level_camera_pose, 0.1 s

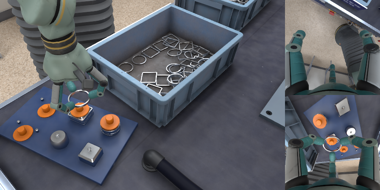R -149 417 383, 2 100 2, -99 2 -11, 44, tips 0 -31 133, 26 14 132, -25 14 132. L 97 168 1255, 0 100 0, 22 0 -98, 142, tips 0 82 147, 71 -41 147, -71 -41 147. Base. Camera 546, 0 73 69, 100 0 0
R463604346502600502401502489044t500500500i500500500m500500500 L524542564500600500522500402142t500500500i500500500m500500500 B500500500

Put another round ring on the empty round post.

R452611337503600501404504473029t500515492i482489488m517487488
